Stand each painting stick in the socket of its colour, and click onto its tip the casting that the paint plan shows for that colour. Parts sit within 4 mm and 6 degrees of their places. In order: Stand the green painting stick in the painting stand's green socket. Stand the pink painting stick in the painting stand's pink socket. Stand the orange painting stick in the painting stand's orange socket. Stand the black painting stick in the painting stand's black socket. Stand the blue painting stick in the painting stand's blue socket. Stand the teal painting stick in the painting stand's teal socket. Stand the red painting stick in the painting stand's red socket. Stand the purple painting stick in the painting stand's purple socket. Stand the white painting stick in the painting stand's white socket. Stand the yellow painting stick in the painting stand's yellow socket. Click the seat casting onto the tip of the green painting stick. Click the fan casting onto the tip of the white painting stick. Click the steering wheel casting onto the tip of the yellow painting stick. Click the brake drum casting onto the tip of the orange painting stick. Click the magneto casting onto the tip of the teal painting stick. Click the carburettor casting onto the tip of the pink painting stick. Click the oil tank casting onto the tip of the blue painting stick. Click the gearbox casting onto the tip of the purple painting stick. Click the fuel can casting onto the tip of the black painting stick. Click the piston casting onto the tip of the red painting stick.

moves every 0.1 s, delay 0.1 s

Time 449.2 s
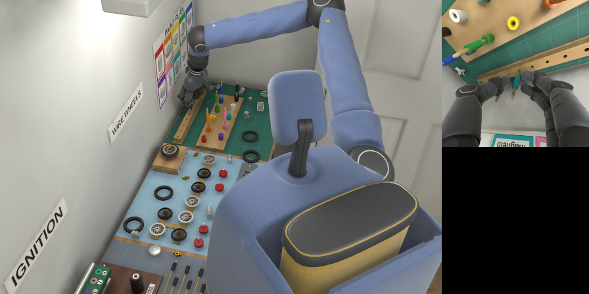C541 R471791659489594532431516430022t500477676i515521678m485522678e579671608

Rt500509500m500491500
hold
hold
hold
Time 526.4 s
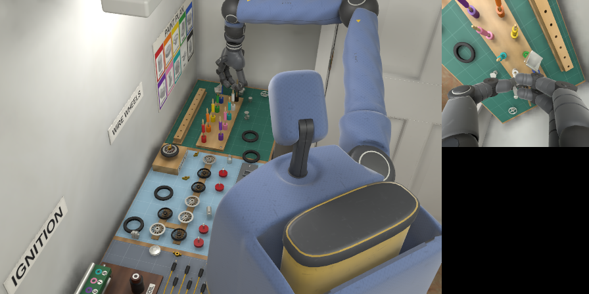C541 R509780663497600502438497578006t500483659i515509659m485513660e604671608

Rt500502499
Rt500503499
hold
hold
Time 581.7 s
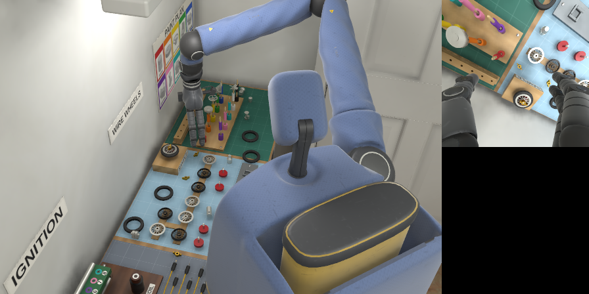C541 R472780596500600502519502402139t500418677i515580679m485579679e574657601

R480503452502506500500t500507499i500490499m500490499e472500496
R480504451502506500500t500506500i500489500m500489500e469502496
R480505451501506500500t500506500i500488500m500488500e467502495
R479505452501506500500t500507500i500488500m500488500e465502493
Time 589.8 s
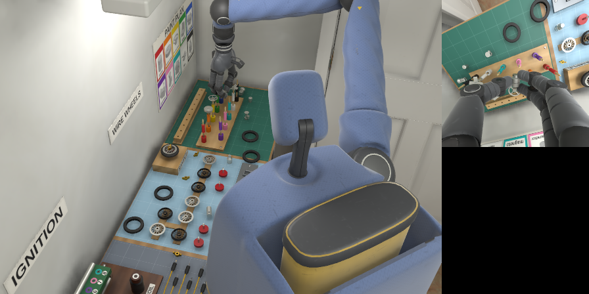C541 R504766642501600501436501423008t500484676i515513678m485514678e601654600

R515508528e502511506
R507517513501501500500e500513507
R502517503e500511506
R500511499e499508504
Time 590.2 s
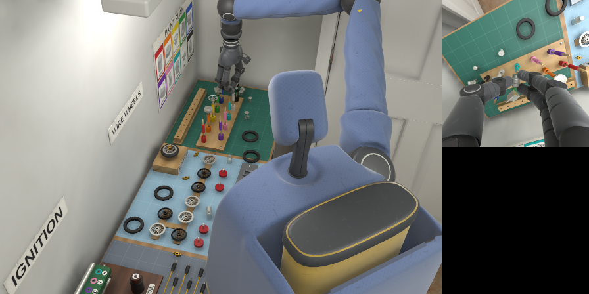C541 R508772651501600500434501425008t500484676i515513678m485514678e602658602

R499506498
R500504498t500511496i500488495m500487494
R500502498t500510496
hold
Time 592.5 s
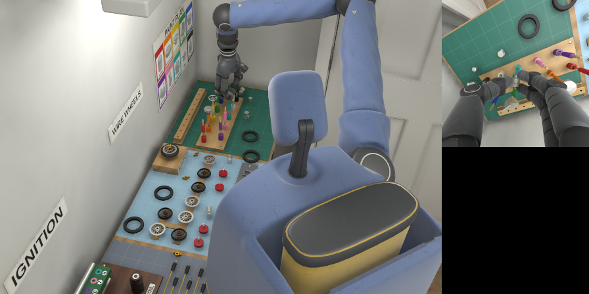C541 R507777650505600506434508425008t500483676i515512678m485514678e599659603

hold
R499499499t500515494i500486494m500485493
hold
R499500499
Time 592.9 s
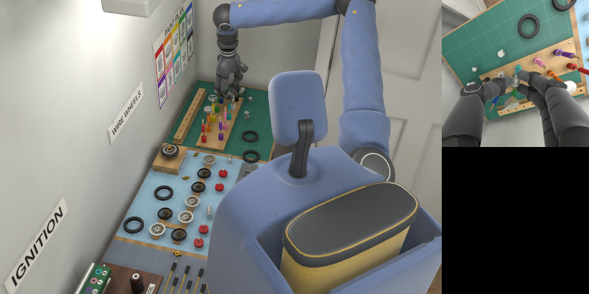C541 R507777650505600506434508425008t500483676i515512678m485513678e598659603

R500503498
R500507498
R500509499
R500512499
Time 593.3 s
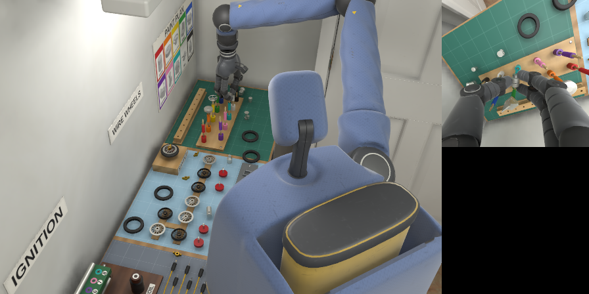C541 R507778649505600506434508426008t500483676i515512677m485513677e598660603

Rt500518492i500486494m500485493
Rt500524489i500486495m500485495
R501502500t500527487i500484494m500483494
R501494499t500528486i500483493m500482493e500497499
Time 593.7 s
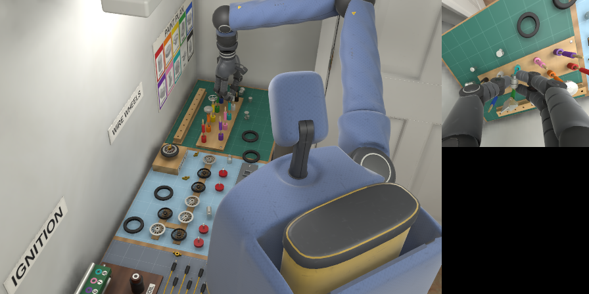C541 R507779649505600506434508425007t500481677i515510676m485511676e598660603

R501489499e500495498
R500485498t500526487m500482492e501494497
R500488498t500525488i500483493m500483493
R500494498t500524489i500484493m500484493
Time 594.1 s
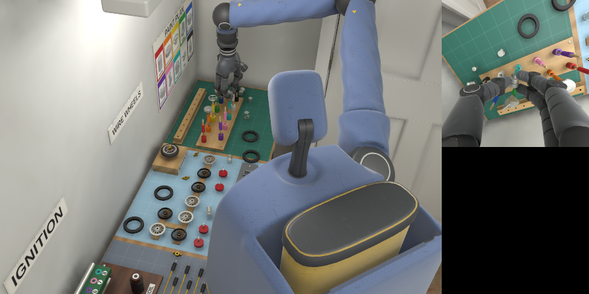C541 R507775650505600506434507425007t500482676i515511676m485512677e599657602

R500498499t500523489
hold
hold
Rt500522490i500485494m500485494
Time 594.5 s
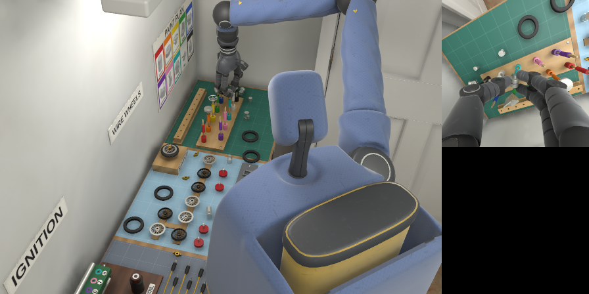C541 R507775650505600506434507425007t500482677i515511676m485512677e599657602

R499501497t500518492i500488496m500488495
R497506496t500515494i500490497m500490497
R497508496t500513495i500492497m500492497
R498506497t500512495i500493497m500493497
R500502498t500511496
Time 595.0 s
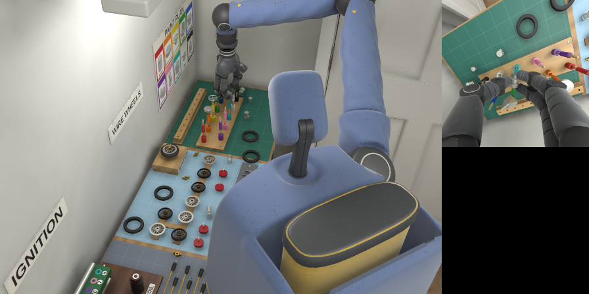C541 R506778649505600506434508425008t500481677i515511677m485512677e598659603

R500500499t500510496i500494498m500494498
hold
Rt500509497
Ri500494498m500494498
Rt500504498i500497499m500497499
Rt500501500i500499500m500499500
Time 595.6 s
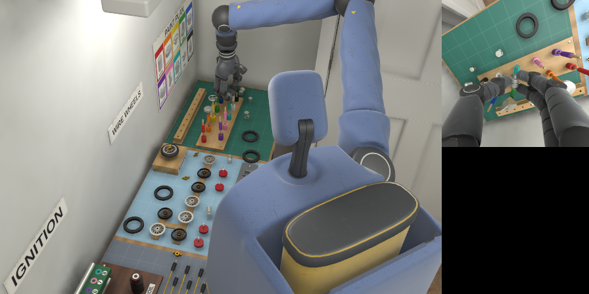C541 R506778649505600506434508425011t500480677i515512677m485513677e598659603

Rt500499500i500502500m500502500
Rt500498500i500503500m500503500
Rt500497499i500504500m500504500
Rt500493499i500510500m500509500
Rt500495500i500510501
Rt500498500m500507501
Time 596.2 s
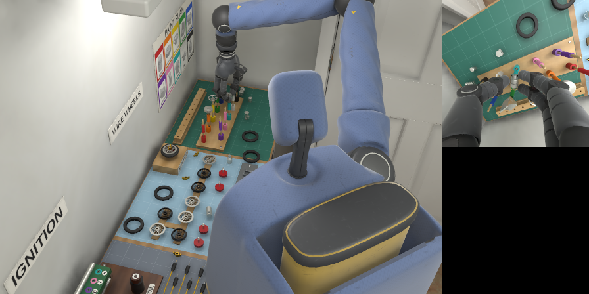C541 R506778649505600506434508425022t500475677i515519677m485519677e598659603

hold
hold
hold
hold
R500497499499504501500
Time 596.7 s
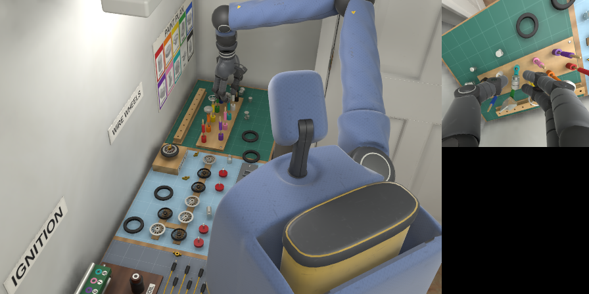C541 R506778649505600506434508425028t500474677i515524678m485524678e598659603

R500495499498509502500
R500494499498513503500
R500494499498514503500
R499494499498513503500
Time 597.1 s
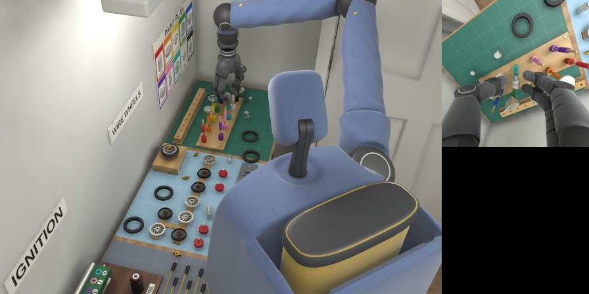C541 R506777649502600502422503438028t500474677i515524678m485524678e601661604

R500495500498510502500e503504502
R502497500499505501500
R503498499
R503499498
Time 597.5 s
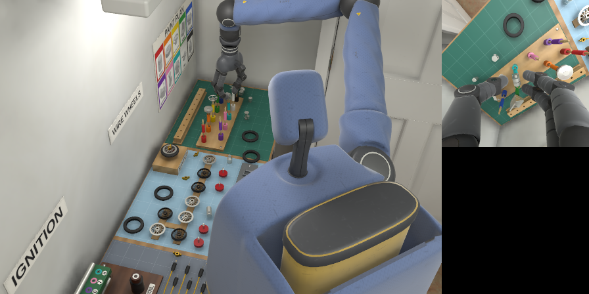C541 R507776649500600500416500445028t500474677i515524678m485524678e603662604

R503498498500500500500
R502498499
R502498499
hold
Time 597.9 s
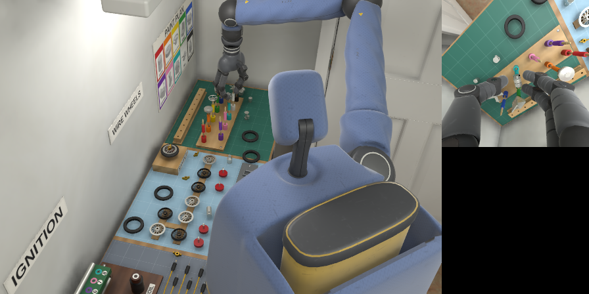C541 R508776649500600500416500445028t500474677i515524678m485524678e604662604

R502499499
R502499499
R502498499
hold
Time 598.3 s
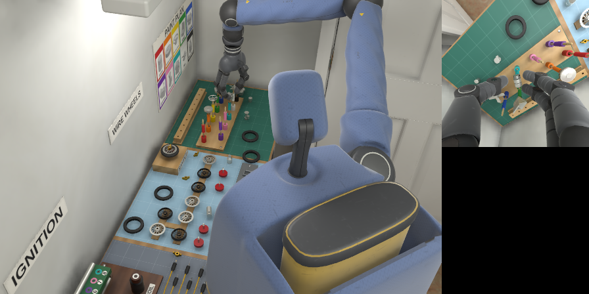C541 R509776649500600500416500445028t500474677i515524678m485524678e605662604

hold
R499499498
hold
R498499499
R498498499
R498498498
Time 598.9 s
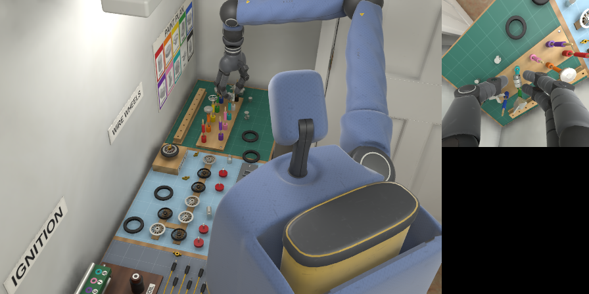C541 R509776649500600500416500445028t500474677i515524678m485524678e605662604

R498498498
R497499499
R496498499
R497492498
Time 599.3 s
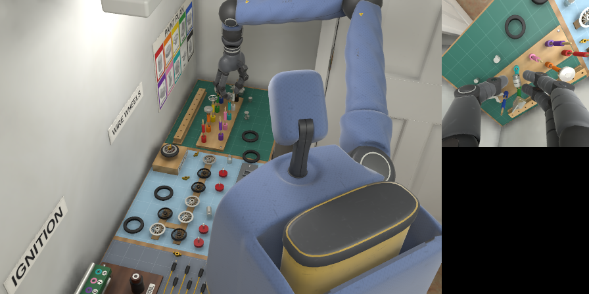C541 R508776649500600500416500445028t500474677i515524678m485524678e604662604

R499486498
R499484498
R499486498
R499491499
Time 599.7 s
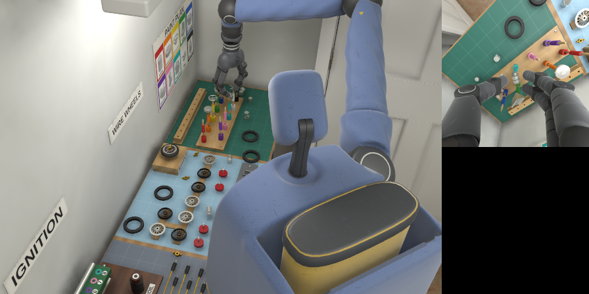C541 R507771649500600500416500445028t500474677i515524678m485524678e604660603

hold
hold
hold
R504494499500498500500t500501500
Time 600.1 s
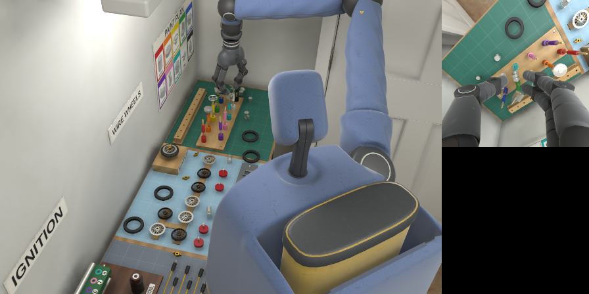C541 R507770649500600500416500445028t500474677i515524678m485524678e604660603

R508489500500495500500e504494496
R510491500500490500500
R511497500500485500500
R513501502500483500500
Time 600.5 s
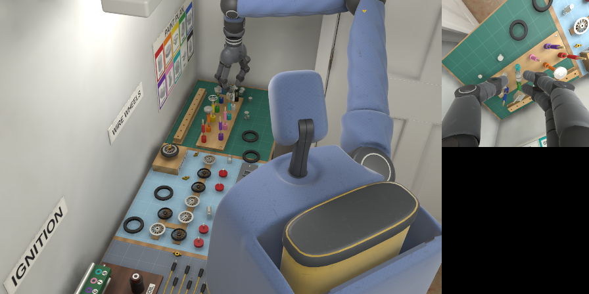C541 R511767650500600500423500436027t500475677i515524678m485524678e607657601

R514502502500482500500
R515503502500482500500
R515504501500483499500
R514505501500483499500e507499498
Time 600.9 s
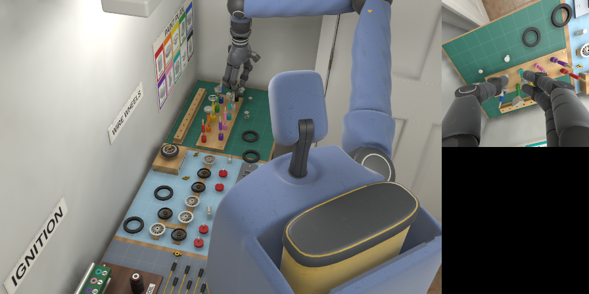C541 R517769651500600500443500418027t500475677i515524678m485524678e612657600

R513506501500482500500e507499498
R512508501500482500500
R511512501500484500500
R510521501501487500500
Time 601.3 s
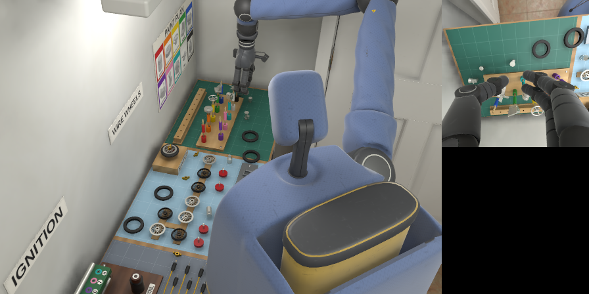C541 R523773652500600500466500406027t500475677i515524678m485524678e615657599

R510530501501491500500e512529512
R508539500500496500500e510536515
R505544500500499500500
R501537498
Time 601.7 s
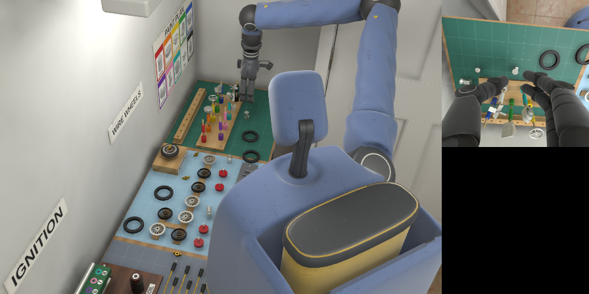C541 R527788653500600500477500403027t500475677i515524678m485524678e618668604

R499526497e501522509
R500512498e503517506
hold
hold
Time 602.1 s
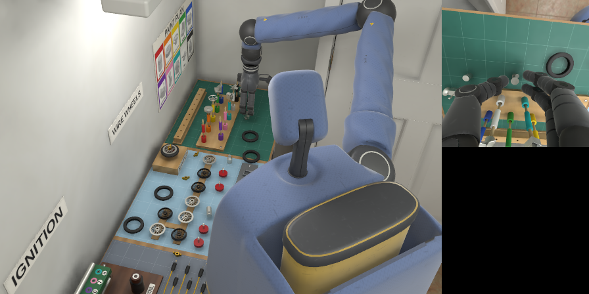C541 R527798653500600500477500403027t500475677i515524678m485524678e619674606

hold
R498505499500503500500
R498512499500506500500
R499517499
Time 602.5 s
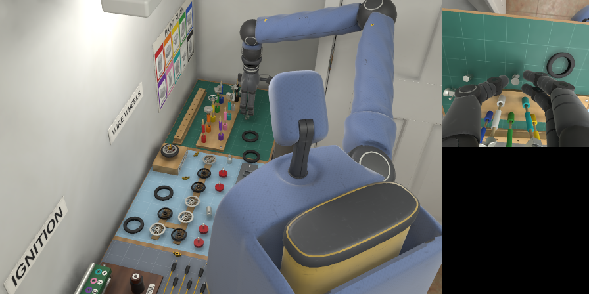C541 R527800653500600500474500403027t500475677i515524678m485524678e618676607

R500517499e500517506
R500510499e501515505
Re501509503
R499498498
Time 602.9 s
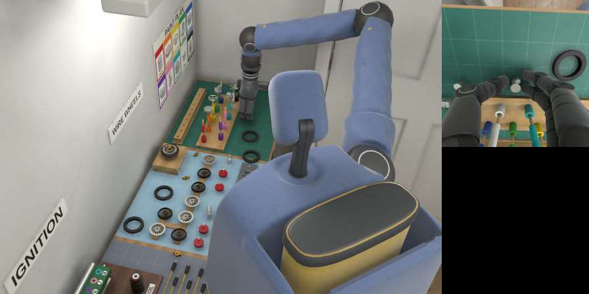C541 R527806653500600500472500404027t500475677i515524678m485524678e618680609

hold
hold
hold
Rt500505500i500495500m500494500
hold
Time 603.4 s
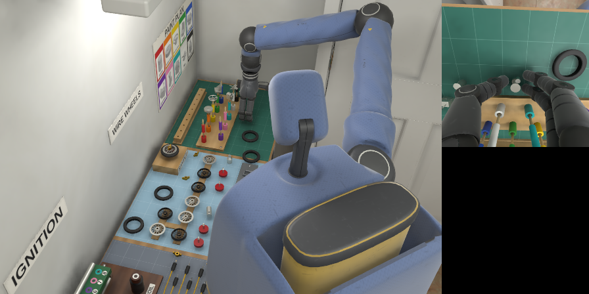C541 R527806653500600500472500404025t500476677i515523678m485523678e618681609

Rt500505500i500495500m500494500
Rt500505500i500495500m500494500
Rt500505500i500495500m500494500
Rt500505500i500495500m500494500
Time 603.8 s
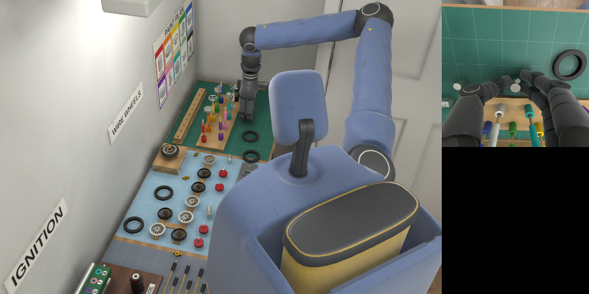C541 R527806653500600500472500404011t500483677i515517678m485515678e618681609

Rt500505500i500495500m500494500
Rt500505500i500495500m500494500
Rt500501500i500495500m500499499
Ri500495500
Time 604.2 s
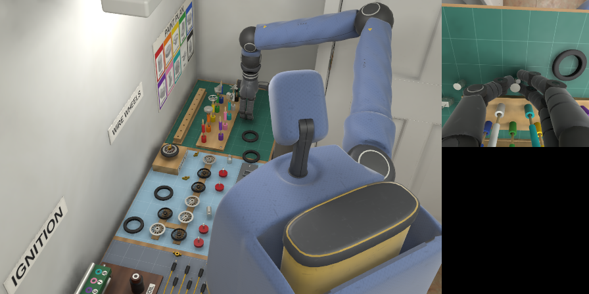C541 R527806653500600500472500404003t500486677i515511678m485512679e618681609

Rt500506497i500497498m500493497
Rt500517492i500490495m500485494
Rt500522489i500487493m500481492
Rt500519491
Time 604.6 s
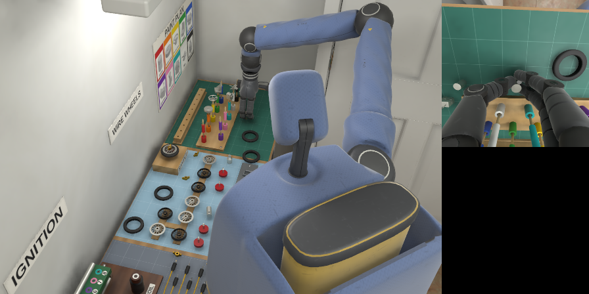C541 R527806653500600500472500404000t500491675i515503675m485512679e618681609

R500491499t500516492m500480491
R500480499i500494497
R499468499
R499459498
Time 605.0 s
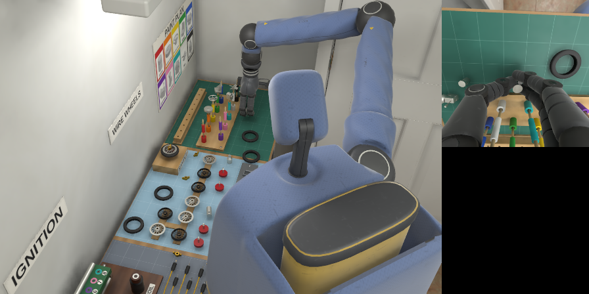C541 R527796653500600500472500404000t500491675i515502674m485512679e620677607

R498453497e500479492
R496450496t500517492i500493497m500478491e497476491
R492453493499498500500t500519490i500491495m500476489e494478492
R489459490498494500500t500522488i500489494m500474487
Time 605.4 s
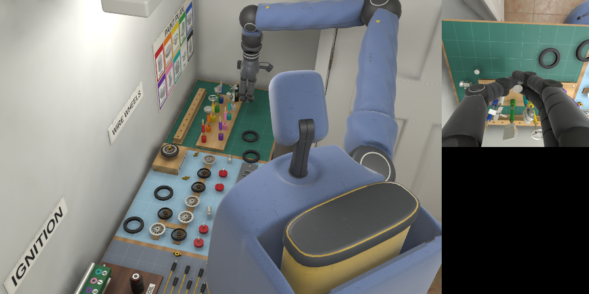C541 R525779652499600500473500404000t500491675i515502674m485512679e620667603

R486469489498490501500t500523488i500488494m500473487
R485478488497486501500m500473486
R483486486496484501500m500472486
R481491484496483502500
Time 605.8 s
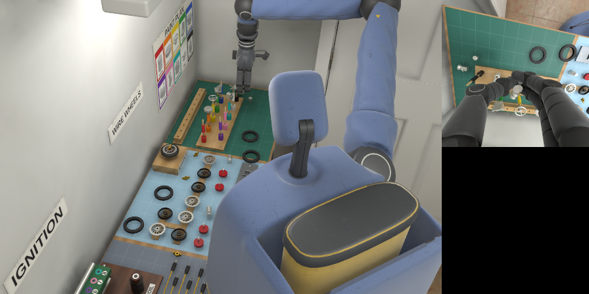C541 R519769647498600496492496400000t500492675i515501674m485512679e616662602

R479494482496483502500e485495501
R479496481496483502500
R479498482496483502500
R481500484496484502500
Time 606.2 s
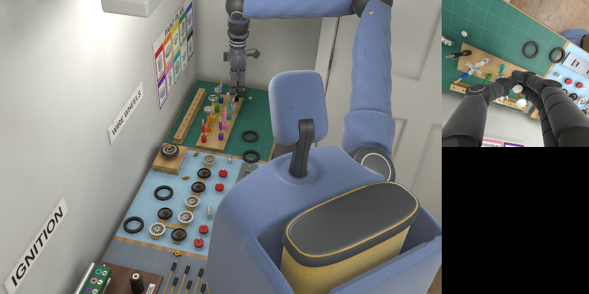C541 R510768639498599489518490402000t500492675i515501674m485512679e609660602

R485503487497487502500
R489508490498492501500
R493511493499496500500
R497511497
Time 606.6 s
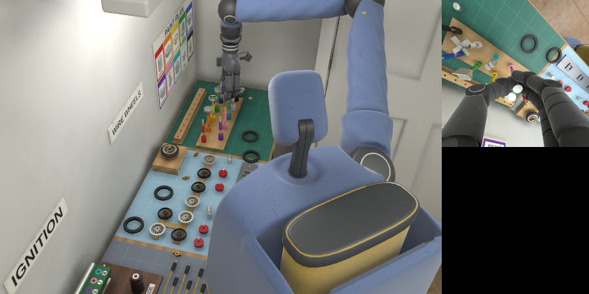C541 R505771635498599486531487406000t500492675i515501674m485512679e605661603

R499508498500500501500
R500505498
R500502499
hold
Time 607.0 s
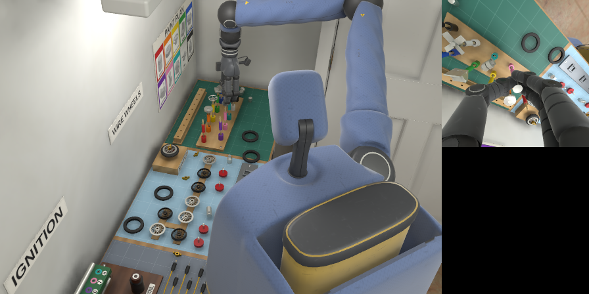C541 R505774635497599485532487406000t500492675i515501674m485512679e605663604

hold
hold
R499500499499500501500
R499501500498500502500
R499502500498500502500t500521488m500471485
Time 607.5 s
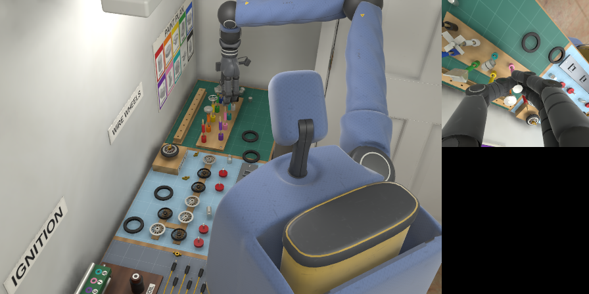C541 R504775635496599484532486406000t500492675i515501674m485512679e606664605

R499503499
R499504499
R499503499
R500501498
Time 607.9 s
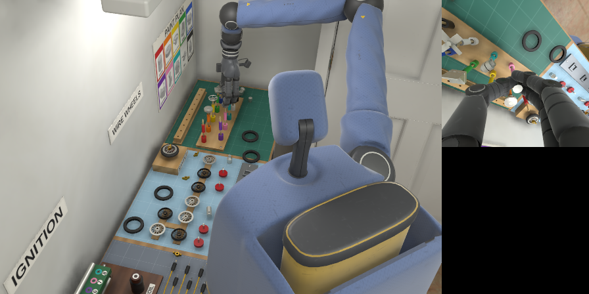C541 R504777635495598483532485406000t500492675i515501674m485512679e606666605

hold
hold
hold
R499499499e497499500
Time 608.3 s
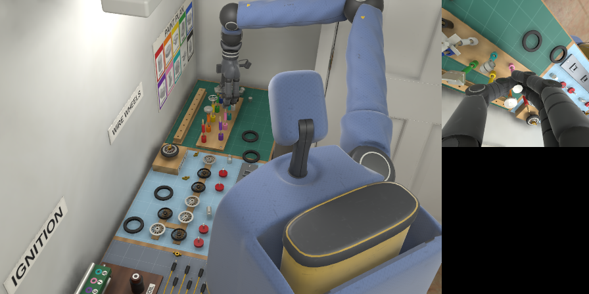C541 R504777635495598483532485406000t500492675i515501674m485512679e606666605

R499501500
R500503499
R500507499
R500510499
